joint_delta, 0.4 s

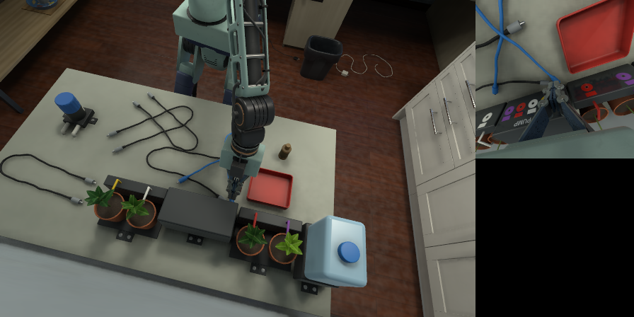R joints -35 47 -1 88 -14 31 41, 572 327 58, 29 3 -96, -9 100 1, 0. Torso joints 372. Base. Camera 790 371 703, -45 -10 -89, -37 93 8

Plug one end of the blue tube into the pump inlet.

R475492471526484450533500
